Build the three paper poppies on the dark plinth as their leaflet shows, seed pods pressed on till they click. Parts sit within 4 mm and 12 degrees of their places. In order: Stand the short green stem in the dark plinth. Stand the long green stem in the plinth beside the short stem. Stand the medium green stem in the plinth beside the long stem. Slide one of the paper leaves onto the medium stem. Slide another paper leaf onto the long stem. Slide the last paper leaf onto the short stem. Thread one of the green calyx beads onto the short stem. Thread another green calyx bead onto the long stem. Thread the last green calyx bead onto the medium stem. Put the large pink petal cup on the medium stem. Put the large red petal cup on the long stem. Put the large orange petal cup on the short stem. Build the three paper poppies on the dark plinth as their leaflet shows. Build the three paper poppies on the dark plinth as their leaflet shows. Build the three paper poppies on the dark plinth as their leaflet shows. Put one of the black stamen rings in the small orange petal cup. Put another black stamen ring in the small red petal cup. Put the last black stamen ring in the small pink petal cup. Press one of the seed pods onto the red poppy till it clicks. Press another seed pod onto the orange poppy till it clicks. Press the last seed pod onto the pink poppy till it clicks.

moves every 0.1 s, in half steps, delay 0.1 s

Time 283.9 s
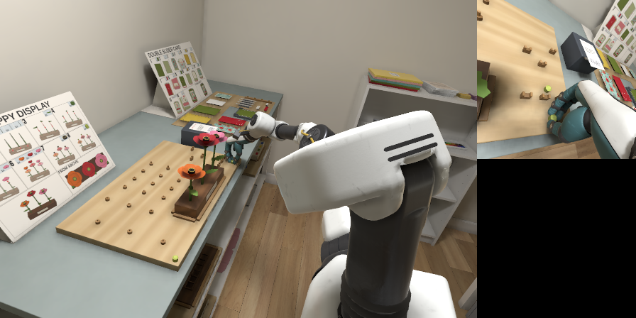C529 R514647508500600500431500572005t515536624i523557626m506556625r490540561l479539555e569582423

R503496495t501511496m499494498r500501497l500500498
Ri499494498m499495498l500501498
Rt501510497
Rt501509497r499501499l500501499
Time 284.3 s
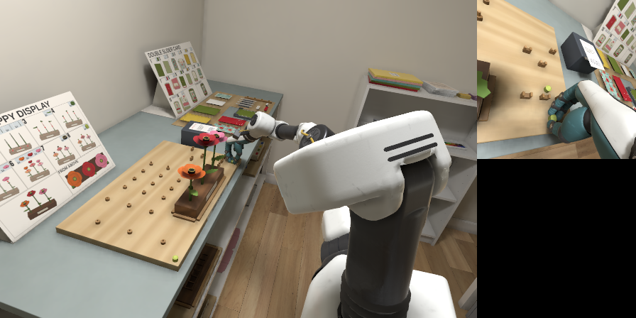C529 R514647508500600500431500572005t515536624i523556626m506556625r491540558l479540553e569582423

Rr499501499l500501499
hold
R501492494
R501472494t500510497r500502499l500501499
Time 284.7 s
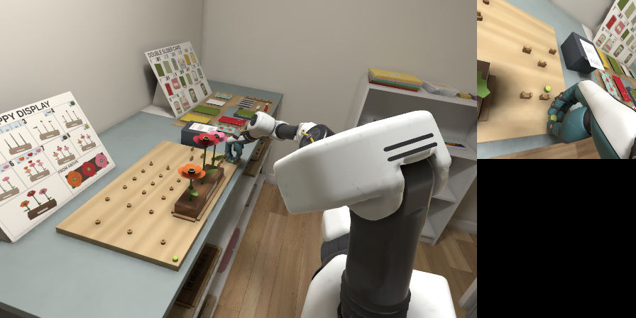C529 R514647508500600500431500572005t515536624i524556626m505556625r490541557l478541551e569582423

R503444490500496500500
R501412479500488504500
R503394466496478509500
R503386453493474510500
